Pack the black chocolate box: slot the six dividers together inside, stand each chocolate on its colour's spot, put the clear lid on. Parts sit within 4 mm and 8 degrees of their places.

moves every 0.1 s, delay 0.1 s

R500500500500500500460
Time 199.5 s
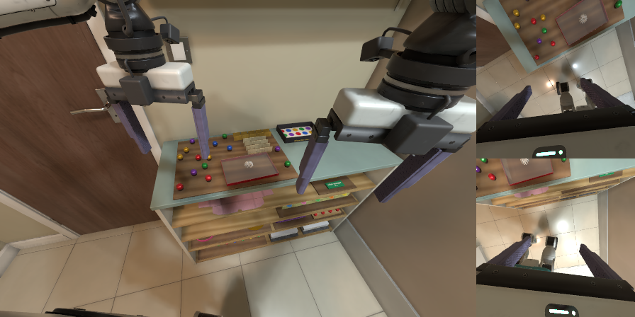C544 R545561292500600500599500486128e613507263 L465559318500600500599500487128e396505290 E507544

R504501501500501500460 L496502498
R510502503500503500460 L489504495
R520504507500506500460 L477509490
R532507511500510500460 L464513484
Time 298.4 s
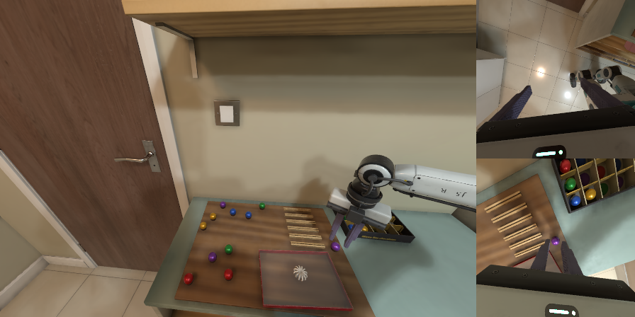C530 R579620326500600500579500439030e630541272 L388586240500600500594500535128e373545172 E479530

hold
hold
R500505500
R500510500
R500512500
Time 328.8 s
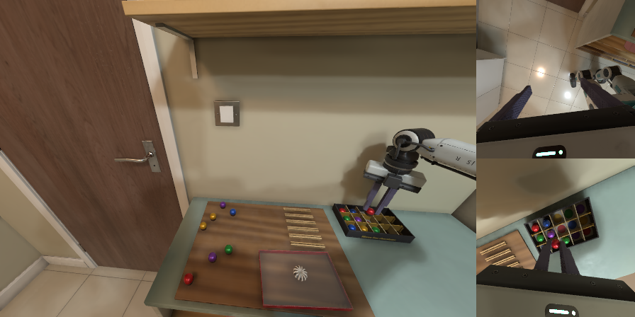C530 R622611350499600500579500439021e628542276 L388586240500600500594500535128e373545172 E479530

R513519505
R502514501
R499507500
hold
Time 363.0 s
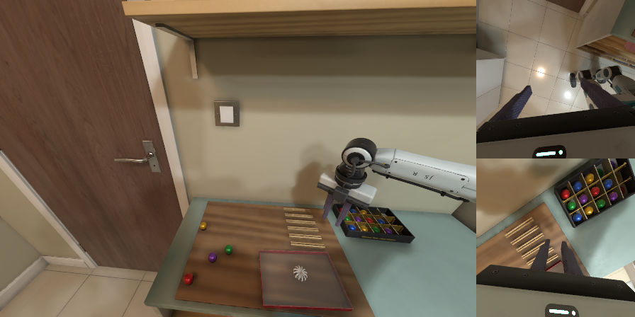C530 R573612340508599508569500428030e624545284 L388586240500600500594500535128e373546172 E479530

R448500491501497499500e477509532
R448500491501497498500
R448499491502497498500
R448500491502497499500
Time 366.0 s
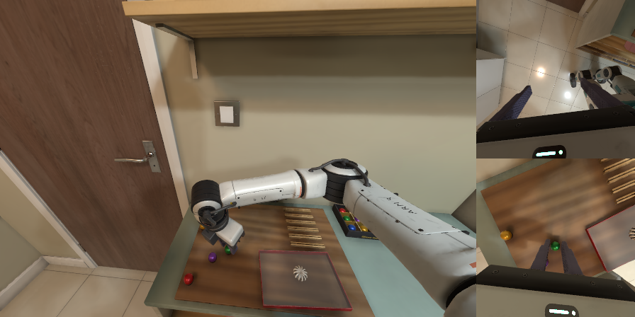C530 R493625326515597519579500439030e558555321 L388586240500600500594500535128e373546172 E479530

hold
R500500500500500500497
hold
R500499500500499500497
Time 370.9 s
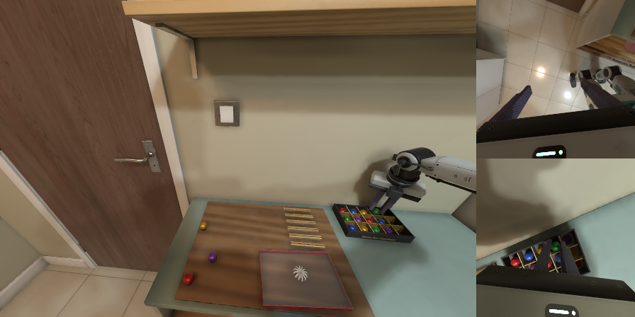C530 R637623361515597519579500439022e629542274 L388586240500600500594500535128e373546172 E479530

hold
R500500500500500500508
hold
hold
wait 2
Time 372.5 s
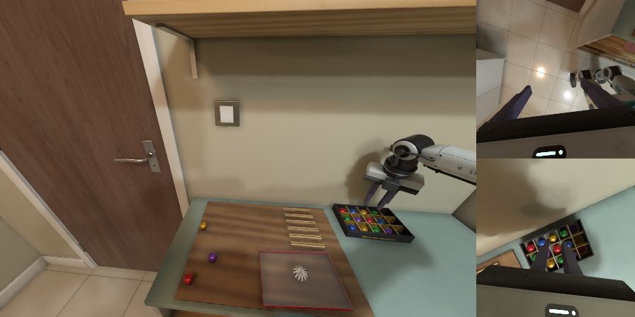C530 R621612356514597517578500437030e630541271 L388586240500600500594500535128e373546172 E479530

R450501483498502502500
R449501483498502502500
R449501483498502502500
R450501483498502502500
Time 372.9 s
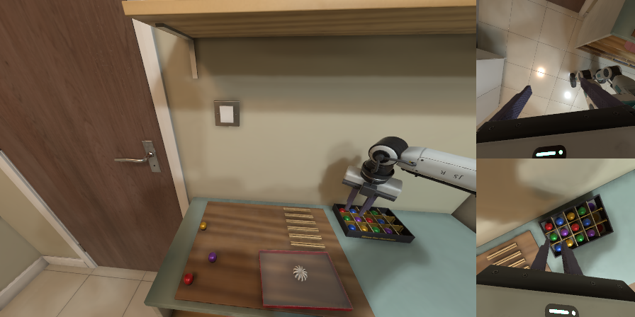C530 R599612349513598515576500435030e629542274 L388586240500600500594500535128e373545172 E479530

R450501483498502502500
R449500483498503502500
R449500483498503502500
R450501483498502502500e486503526
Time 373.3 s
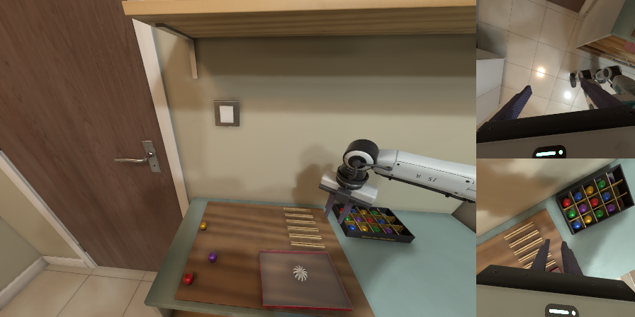C530 R576612341511599512573500432030e625544283 L388586240500600500594500535128e373545172 E479530

R450501483498502502500
R450500484498502502500
R450500483498502502500
R449500483498502502500
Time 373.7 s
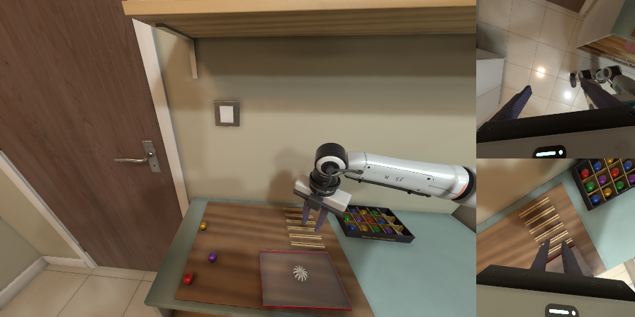C530 R554612334510599509571500430030e616546296 L388586240500600500594500535128e373545172 E479530

R449500483498502502500
R450500484498502502500
R450500483498502502500e464503527
R450500483499502502500e461502525
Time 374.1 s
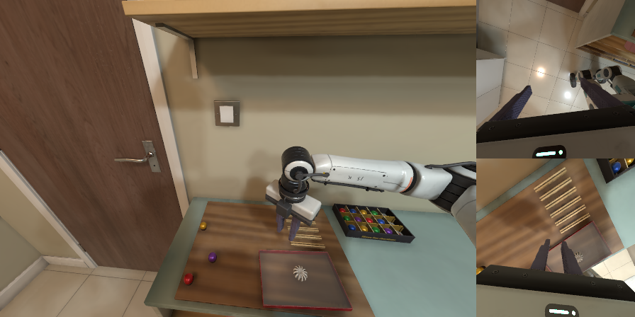C530 R532612327508600506569499427030e600548309 L388586240500600500594500535128e373545172 E479530

R450500484499502502500e460505522
R450501483498502502500e456504520
R449501483498503502500
R449500483499502503500
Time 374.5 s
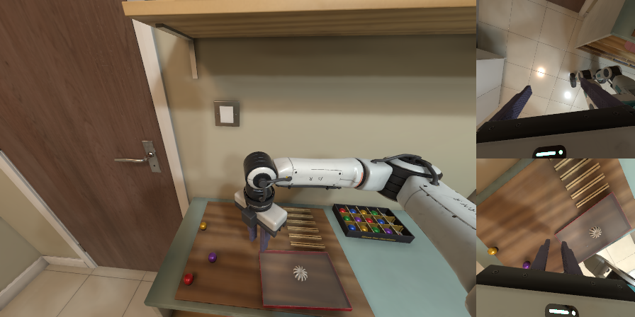C530 R509612319506600504566499425030e580550318 L388586240500600500594500535128e373546172 E479530

R450499484499502503500
R450500484499502502500
R449500483499502502500
R449500483499502503500
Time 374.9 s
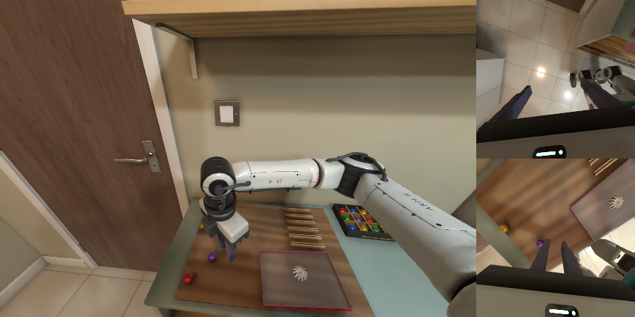C530 R487612312503600502564499423030e559551322 L388586240500600500594500535128e373545172 E479530

R451501484499502503500
R455507485499502502500
R462514487499502502500
R478517493
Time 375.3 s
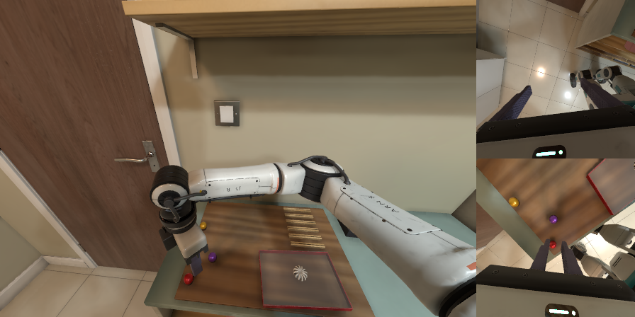C530 R467615306501600500561499421030e540553320 L388586240500600500594500535128e373545172 E479530

R493517498
R500511500
hold
hold
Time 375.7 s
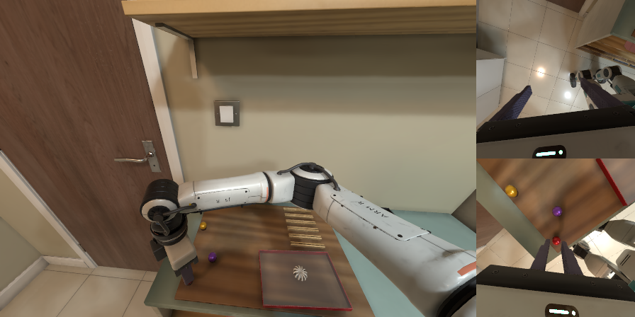C530 R465620305500600500561500421030e539556319 L388586240500600500594500535128e373545172 E479530

hold
R501504500
R502509499
R502512499
R500511500
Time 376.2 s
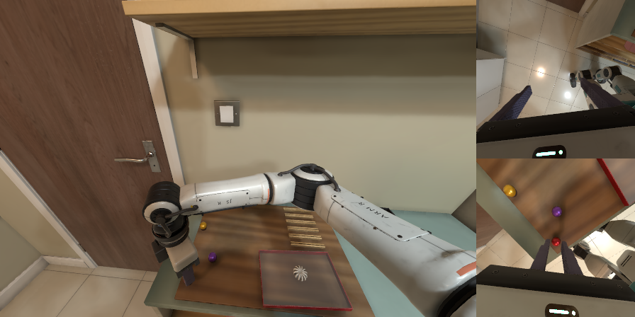C530 R466622305500600500561500421030e540558319 L388586240500600500594500535128e373546172 E479530

R500507500
hold
hold
hold
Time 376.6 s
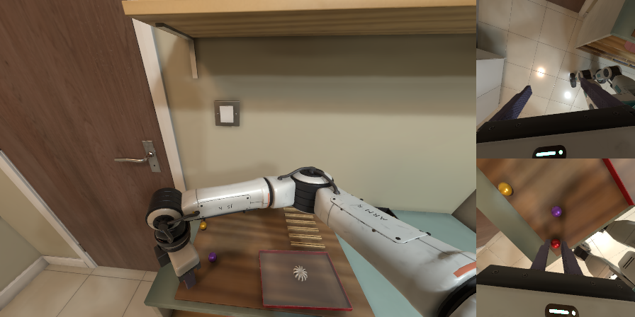C530 R466625305500600500561500421030e540558318 L388586240500600500594500535128e373546172 E479530

R500500500500500500497
hold
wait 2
R500500500500500500497
hold
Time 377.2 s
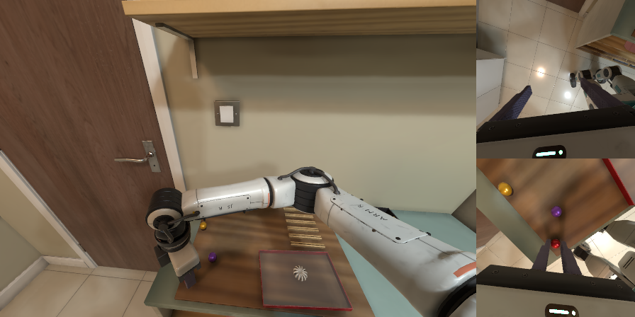C530 R466625305500600500561500421024e540558318 L388586240500600500594500535128e373546172 E479530

R500500500500500500497
hold
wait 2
R500495500
R500487500
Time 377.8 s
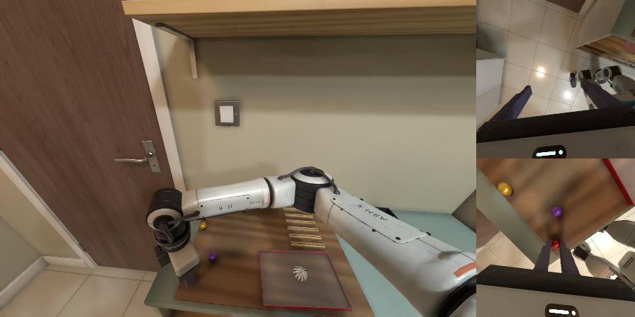C530 R466624305500600500561500421022e540558319 L388586240500600500594500535128e373546172 E479530

R502475501
R508463502
R521464504
R539480508
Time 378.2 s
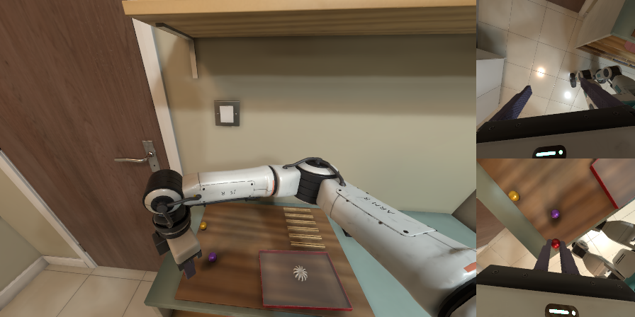C530 R470611306500600501561501421022e544551321 L388586240500600500594500535128e373546172 E479530

R550493510
R554499511499500499500
R554500510
R553501510
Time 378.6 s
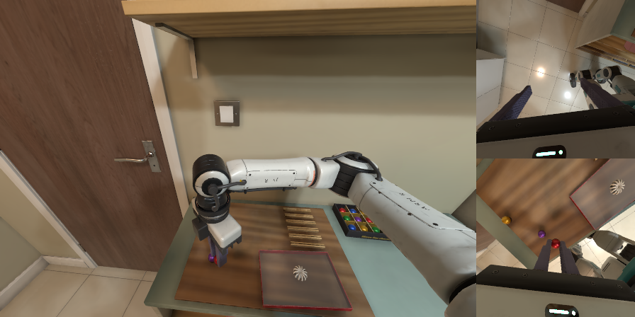C530 R493609310500600500561500421022e567551321 L388586240500600500594500535128e373546172 E479530

R553501511
R554500511
R554500511
R553500510
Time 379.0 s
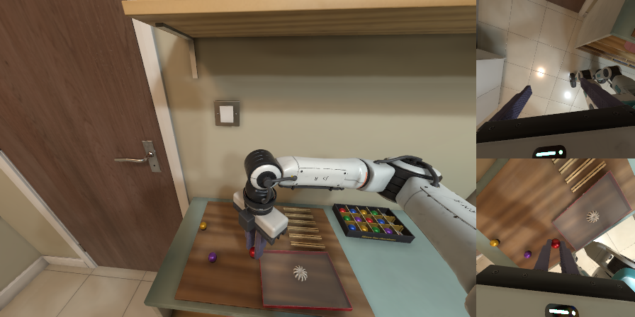C530 R517609315500600500561500421022e592550314 L388586240500600500594500535128e373546172 E479530

R553500510
R553500511
R553500511
R554500511
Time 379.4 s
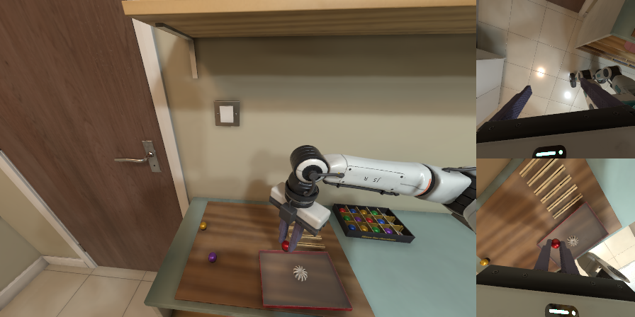C530 R540609319500600500561500421022e613547299 L388586240500600500594500535128e373546172 E479530

R554500511
R553500511
R553500511
R553500511
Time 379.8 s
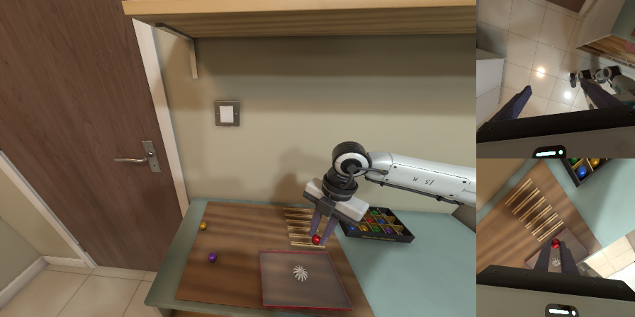C530 R564609324500600500561500421022e626543281 L388586240500600500594500535128e373546172 E479530

R553500511
R553500511
R554500511
R553500511e507495479
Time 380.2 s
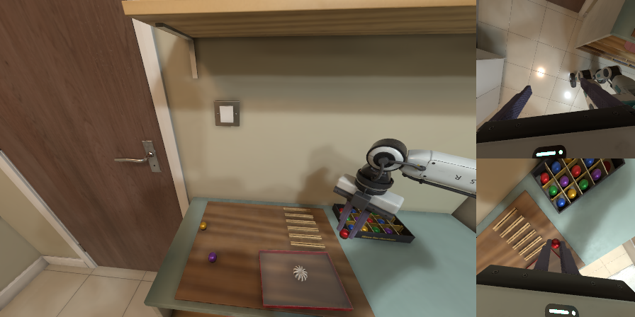C530 R588609328500600500561500421022e631539267 L388586240500600500594500535128e373546172 E479530

R553500510e505499483
R553500511
R553500511
R553500511
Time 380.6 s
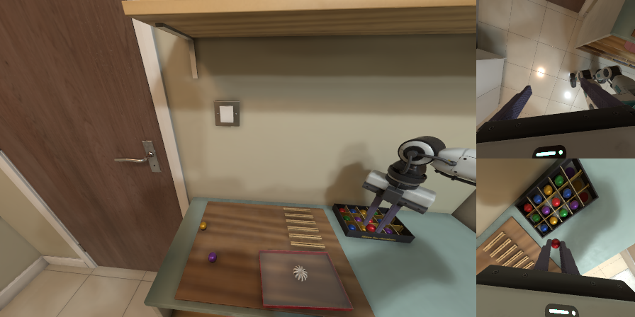C530 R612609333499600499561500421022e633538261 L388586240500600500594500535128e373546172 E479530

R554500511
R553500511
R550504511
R545512510
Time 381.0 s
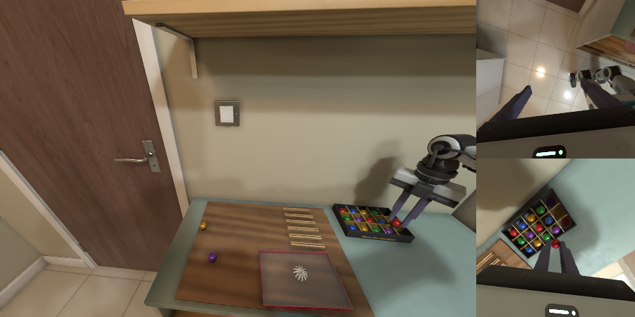C530 R635609337499600499561500421022e633538263 L388586240500600500594500535128e373546172 E479530

R533517507
R515519504
R502515502
hold
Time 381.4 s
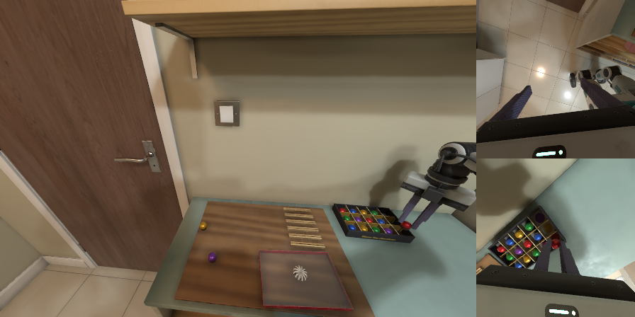C530 R644617339500600499561500421022e632539266 L388586240500600500594500535128e373546172 E479530

R499502500
hold
hold
R500505500
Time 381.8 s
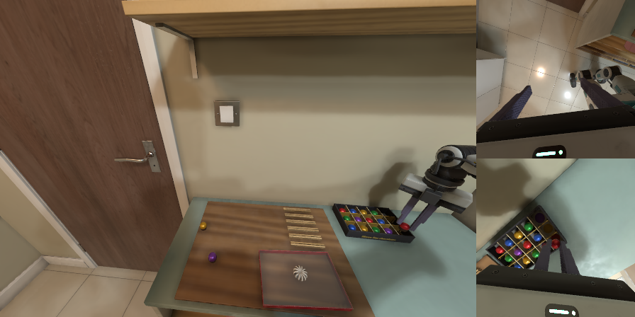C530 R644617339500600500561500421022e632539266 L388586240500600500594500535128e373546172 E479530

R501511499
R500513499
R500512500
R500507500
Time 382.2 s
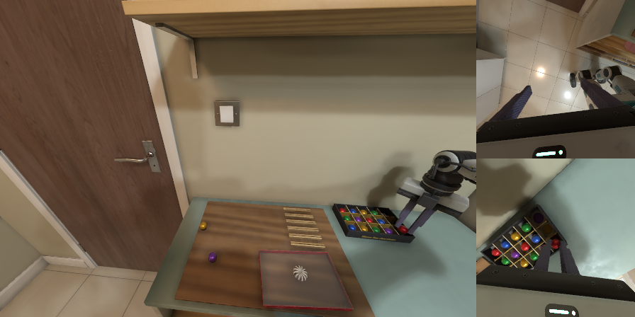C530 R644622339500600500561500421022e632539266 L388586240500600500594500535128e373545172 E479530

hold
hold
R500500500500500500508
hold
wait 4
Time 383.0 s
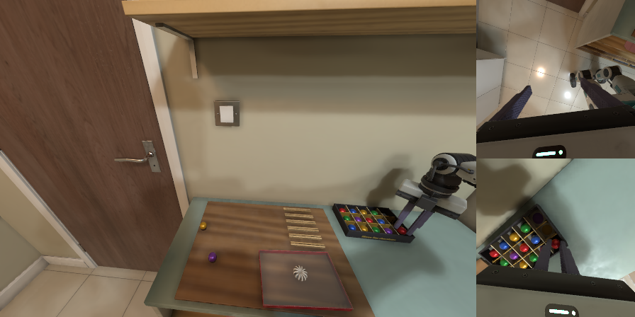C530 R644623339500600500561500421027e632539267 L388586240500600500594500535128e373545172 E479530

hold
hold
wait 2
R500491500
R497482500
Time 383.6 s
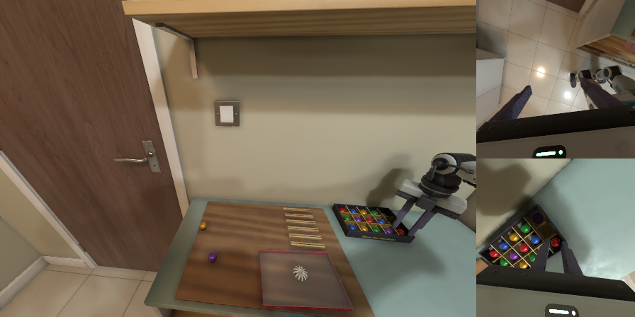C530 R644621339500600500561500421030e632539266 L388586240500600500594500535128e373546172 E479530

R485476501
R470475501e502500495
R457483502e501503498
R449494502
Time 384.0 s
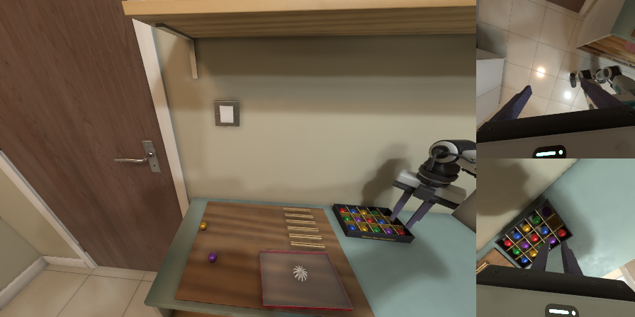C530 R632612339501600500561500421030e632539264 L388586240500600500594500535128e373546172 E479530

R445500503
R444501502
R445501502
R445500502
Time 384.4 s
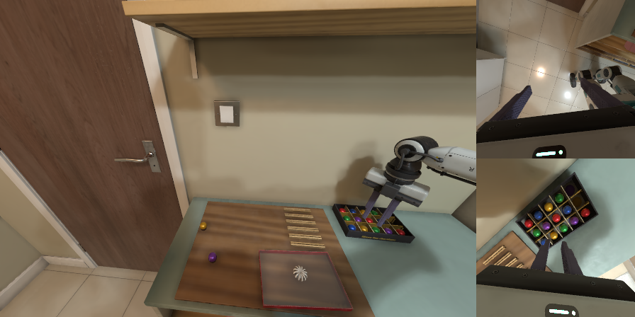C530 R608612341501600500561499421030e631540270 L388586240500600500594500535128e373546172 E479530

R445500502
R445500502
R445500503
R445500503
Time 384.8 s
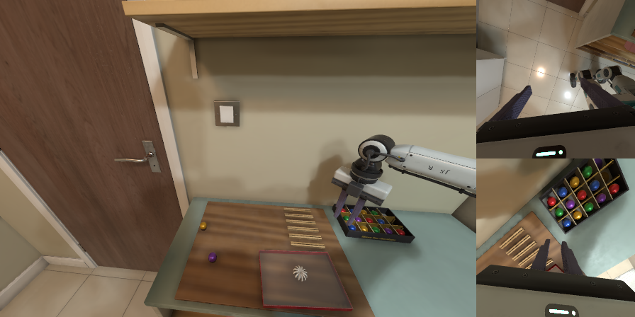C530 R583612342501600500561499421030e626543281 L388586240500600500594500535128e373546172 E479530

R445500502
R445500502e478505532
R446500502e475504532
R446500503e472507531
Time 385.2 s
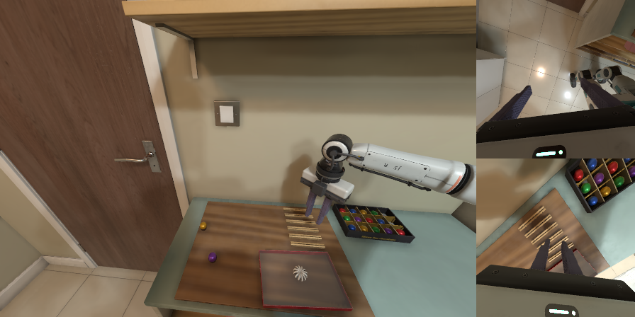C530 R559612343501600500561499421030e616546295 L388586240500600500594500535128e373545172 E479530

R445500502e468508531
R445500502
R445500502
R445500503
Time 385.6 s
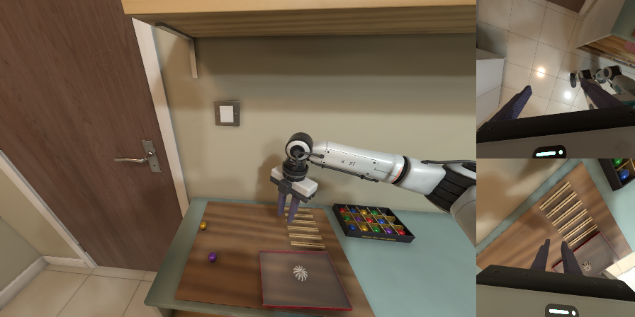C530 R534612344501600499561499421030e600549309 L388586240500600500594500535128e373545172 E479530

R446500503
R446500502
R445500502
R445500503
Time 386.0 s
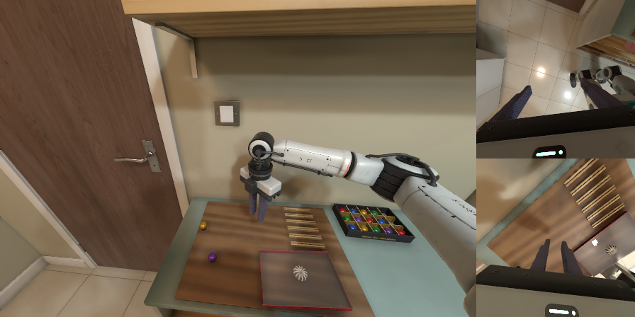C530 R510612346501600499561499421030e579551319 L388586240500600500594500535128e373545172 E479530

R445500503
R445500502
R445500502
R446501502
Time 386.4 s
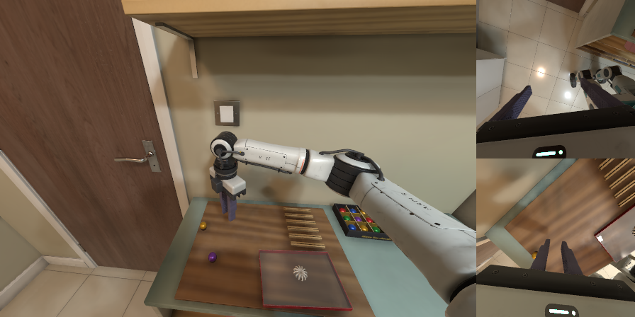C530 R486612347501600499561499421030e555550322 L388586240500600500594500535128e373545172 E479530

R450506502
R457512502
R474517502
R491519502
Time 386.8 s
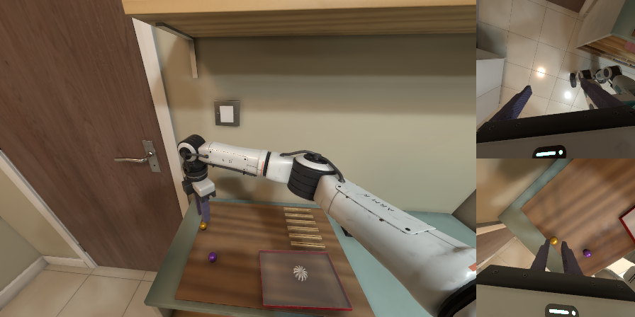C530 R468616347501600499561499421030e537551319 L388586240500600500594500535128e373545172 E479530

R500512501
R501504501
hold
hold
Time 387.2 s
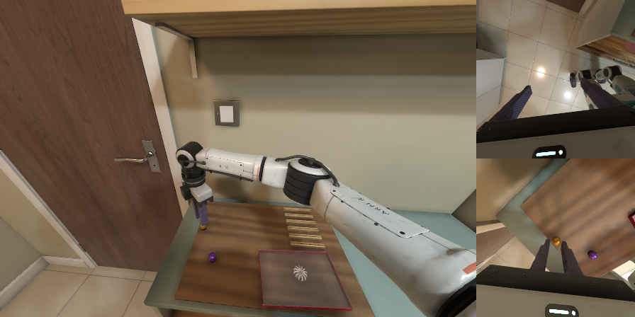C530 R468620348500600500561500421030e537553319 L388586240500600500594500535128e373545172 E479530

R501505499
R502509497
R501511498
R500511500
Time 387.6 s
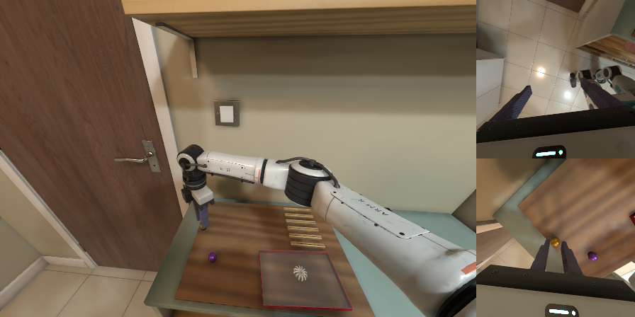C530 R468623347500600500561500421030e537554319 L388586240500600500594500535128e373545172 E479530

R500507500
hold
hold
R500500500500500500497
R500500500500500500496
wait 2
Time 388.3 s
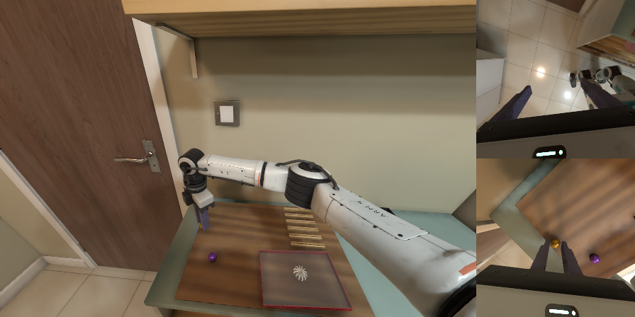C530 R468625347500600500561500421030e537555319 L388586240500600500594500535128e373545172 E479530

hold
R500500500500500500497
hold
R500500500500500500497
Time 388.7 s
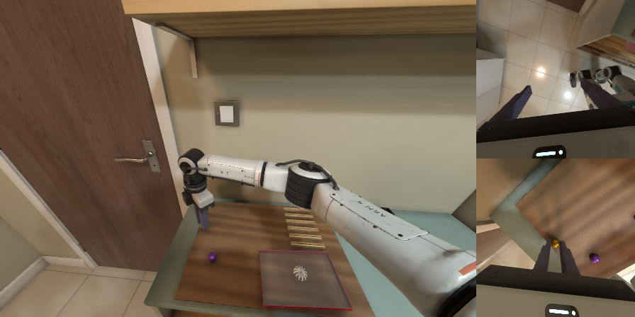C530 R468625347500600500561500421021e537555319 L388586240500600500594500535128e373545172 E479530

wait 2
R500499500
R500492500
R501482500
R505469500
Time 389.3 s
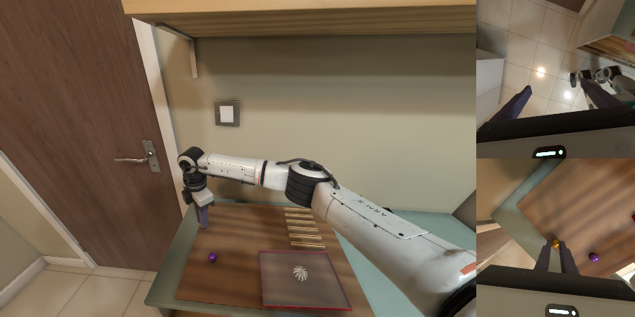C530 R468621347500600500561500421021e538553319 L388586240500600500594500535128e373545172 E479530

R512461500
R529471501
R545487501
R553496502
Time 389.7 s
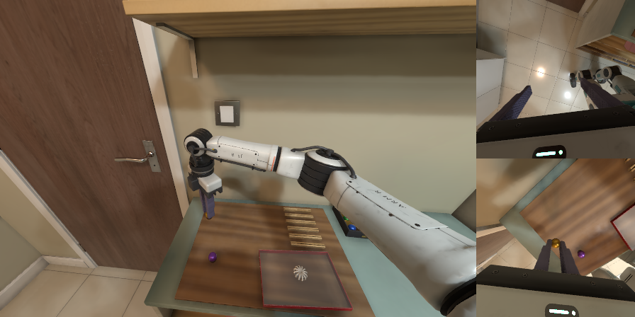C530 R480609347500600500561500421021e551548322 L388586240500600500594500535128e373545172 E479530

R553500501
R553501500
R554501500
R554500501
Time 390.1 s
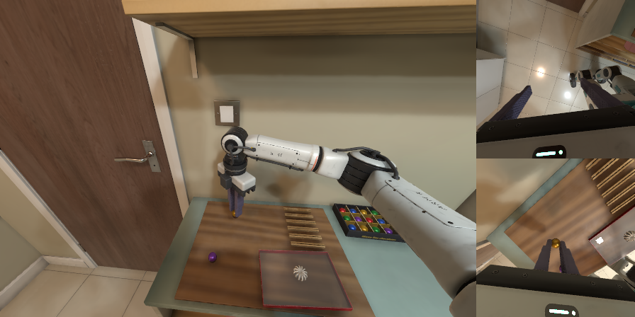C530 R504609347500600500561500421021e574549320 L388586240500600500594500535128e373546172 E479530

R553500501
R553500501
R553500501
R553500501
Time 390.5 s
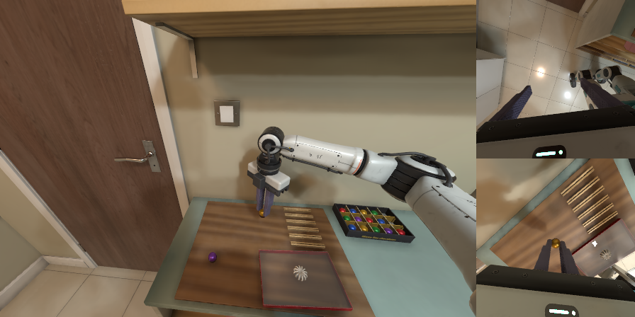C530 R528609348500600500561500421021e594549313 L388586240500600500594500535128e373546172 E479530

R553500501
R553500501500500500500
R553500501
R554500501
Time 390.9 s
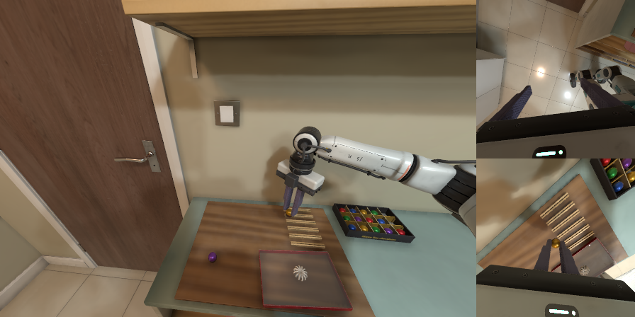C530 R551609348499600500561501421021e610547301 L388586240500600500594500535128e373546172 E479530

R553500501
R553500501
R553500501
R553500501
